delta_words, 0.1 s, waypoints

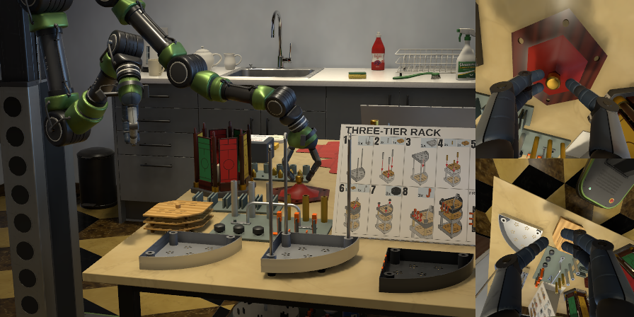R -273 376 1881, 0 100 0, -22 0 98, 19, tips 0 -18 145, 12 18 147, -12 17 146. L 178 576 2249, -6 100 1, 100 6 -5, 33, tips 0 26 146, 12 -24 147, -12 -24 146. Base. Camera 639, -1 22 97, 100 2 0

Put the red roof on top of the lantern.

R right 0 open 1t500500500i500500500m500501500 L down 6 tipaway 0 close 9t500495500i500505500m500505500 B500500500
